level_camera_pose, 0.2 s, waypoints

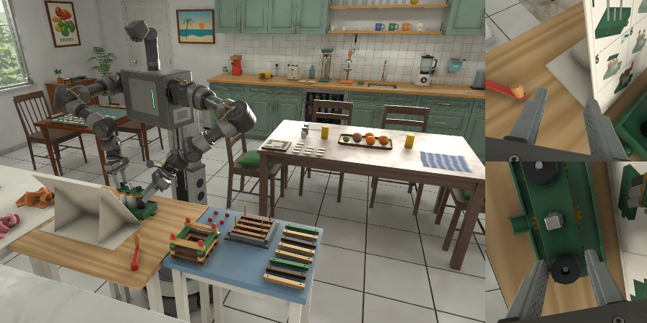R -594 735 1415, 11 99 -4, -35 0 -94, 41. L -409 675 1184, -68 70 -21, -30 0 96, 41. Base. Camera 880, 0 40 92, 100 1 0
R352684604511599496465500406041 L398669546432570479470500596041 B500500500

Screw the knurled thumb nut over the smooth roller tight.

R351684604501600499465499406041
